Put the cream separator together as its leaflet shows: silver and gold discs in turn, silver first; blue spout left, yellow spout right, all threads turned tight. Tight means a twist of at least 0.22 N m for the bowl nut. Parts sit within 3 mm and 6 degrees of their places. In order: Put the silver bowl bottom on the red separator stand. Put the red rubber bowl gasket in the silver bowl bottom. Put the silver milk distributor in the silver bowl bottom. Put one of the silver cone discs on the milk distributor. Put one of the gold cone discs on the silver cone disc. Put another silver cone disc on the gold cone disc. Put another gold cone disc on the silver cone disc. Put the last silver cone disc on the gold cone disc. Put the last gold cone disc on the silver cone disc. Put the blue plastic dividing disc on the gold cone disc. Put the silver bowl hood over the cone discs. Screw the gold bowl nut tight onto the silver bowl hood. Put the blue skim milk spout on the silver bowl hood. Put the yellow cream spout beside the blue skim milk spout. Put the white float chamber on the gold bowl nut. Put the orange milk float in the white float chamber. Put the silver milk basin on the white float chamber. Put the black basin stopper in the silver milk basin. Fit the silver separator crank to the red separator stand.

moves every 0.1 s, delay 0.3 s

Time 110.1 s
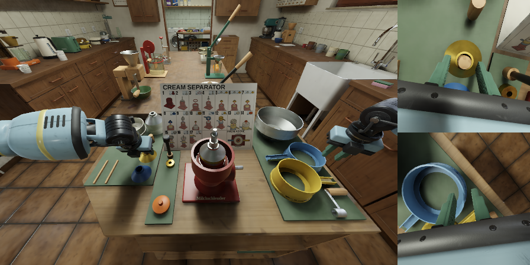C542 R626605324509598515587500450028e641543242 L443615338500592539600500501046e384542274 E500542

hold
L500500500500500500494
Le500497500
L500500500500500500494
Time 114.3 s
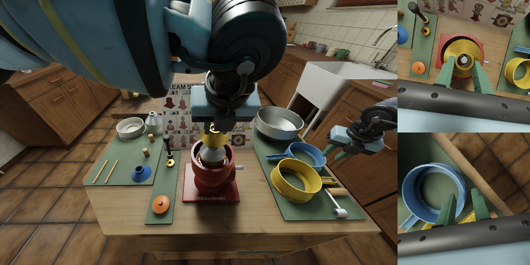C542 R626605324509598515587500450028e641543242 L511559308500592539600500500032e434506283 E500542

L500505500
hold
hold
L500501500
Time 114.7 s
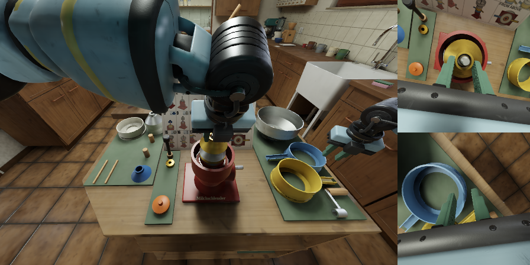C542 R626605324509598515587500450028e641543242 L511564308500592539600500500032e434508284 E500542

L500503500499500501500
L500505500
L500505500
L499504499
L499503499
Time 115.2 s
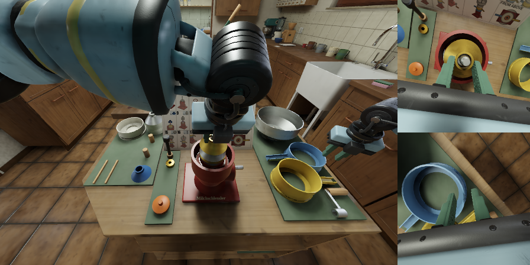C542 R626605324509598515587500450028e641543242 L511565308499592539600501500032e435509285 E500542

L500502500
hold
hold
hold
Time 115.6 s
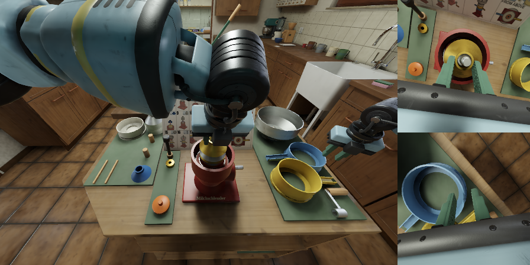C542 R626605324509598515587500450028e641543242 L511567308499592539600500500032e435510285 E500542

L500504500
L500508500
L500508500
L500506500
hold
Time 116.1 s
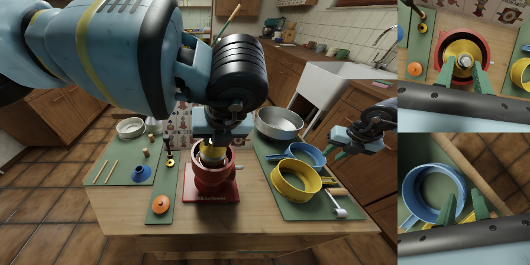C542 R626605324509598515587500450028e641543242 L511569308499592539600501500032e435510285 E500542

hold
L500501500500500500514
hold
hold
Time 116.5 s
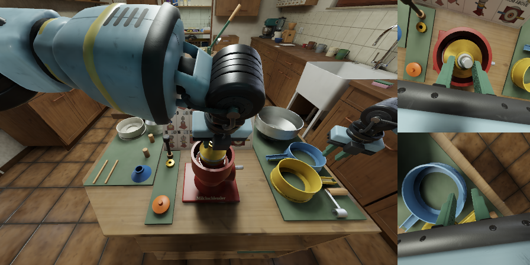C542 R626605324509598515587500450028e641543242 L511570308499592539600500500032e435511286 E500542

hold
L500499500
L500493500
L500484500
L499472500
